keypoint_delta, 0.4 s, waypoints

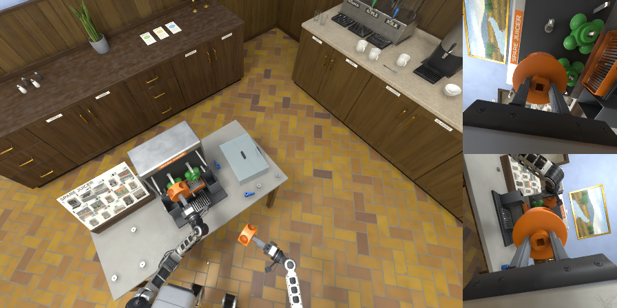R 49 1275 195, -82 0 58, 0 -100 0, 37. L -337 1188 401, -56 0 83, 1 100 1, 37. Base. Camera 1574, -5 87 49, 100 6 0

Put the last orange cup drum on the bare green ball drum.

R500500500500461500500536499 L477498536499490499500510500 B500500500
